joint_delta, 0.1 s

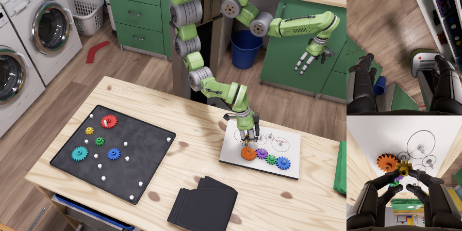R joints 6 4 38 84 143 141 -2, 575 -181 94, 30 25 -92, -63 77 0, 16, tips 18 -16 146, 18 16 146, -18 11 145, -18 -10 145. L joints 26 -35 92 61 71 -161 135, 398 350 97, 0 0 -100, 0 -100 0, 126, tips 18 74 147, 18 -74 147, -18 -74 147, -18 74 147. Torso joints 634. Base. Camera 1037 -808 1148, -55 30 -78, 52 85 -4

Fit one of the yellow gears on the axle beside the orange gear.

R498498495506501491513485t500503499i500495499m500501500r500500500 B500500500
